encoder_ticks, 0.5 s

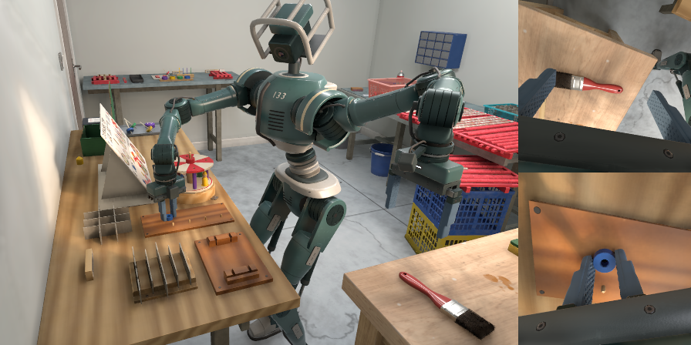R joints 80 7 -96 72 -97 81 -39, 491 16 23, 0 -1 -100, -96 -27 0, 25. L joints 40 125 -47 81 -64 92 147, 197 670 285, 0 0 -100, 0 -100 0, 110. Torso joints 412. Base. Camera 776 1058 642, -47 -79 -40, -87 50 3
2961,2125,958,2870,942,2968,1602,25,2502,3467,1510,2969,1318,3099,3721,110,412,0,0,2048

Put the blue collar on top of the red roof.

2994,2153,976,2923,963,2999,1622,0,2502,3467,1510,2970,1318,3098,3722,110,412,0,0,2048
